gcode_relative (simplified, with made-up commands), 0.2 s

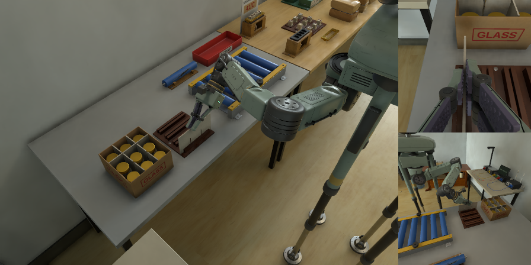R 587 353 102, 3 78 -63, 100 -4 0, 2. Base. Camera 66 881 880, 46 -49 -74, -76 -65 -4

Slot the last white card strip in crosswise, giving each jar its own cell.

G91 G1 X0.0 Y0.0 Z16.1 A0.0 B0.0 C0.0 S0.0
